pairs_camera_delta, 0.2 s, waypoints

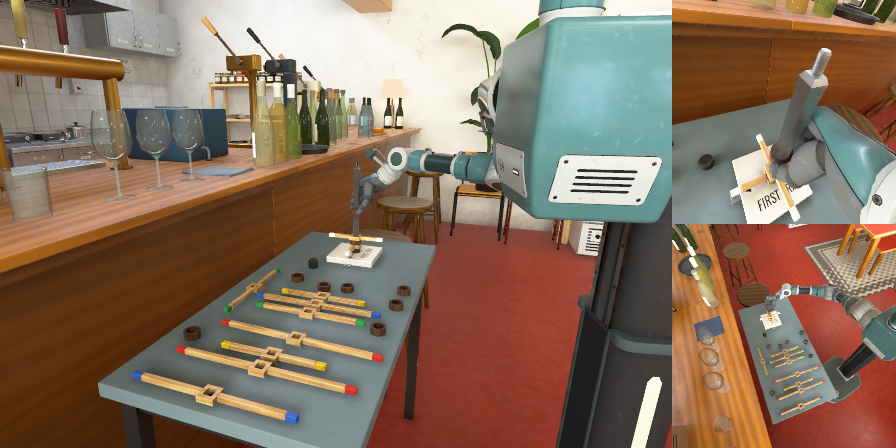R 65 -48 1324, -40 91 9, -43 -28 86, 19, tips 15 23 124, 15 69 126, 7 45 64, -10 43 57, -21 42 52. Base. Camera 1215, 1 -96 -28

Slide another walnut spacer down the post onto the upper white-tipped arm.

position x=+0 y=+40 z=+12 rotation rx=+0.1 ry=+0.1 rz=+0.1 grip=-15 thumb thumb_x=+0 thumb_y=+7 thumb_z=-1 index index_x=+1 index_y=-7 index_z=-1 middle middle_x=+0 middle_y=+0 middle_z=+0 ring ring_x=+0 ring_y=+0 ring_z=+0 little little_x=+0 little_y=+0 little_z=+0 | base forward=+0 left=+0 turn_left=+0.0
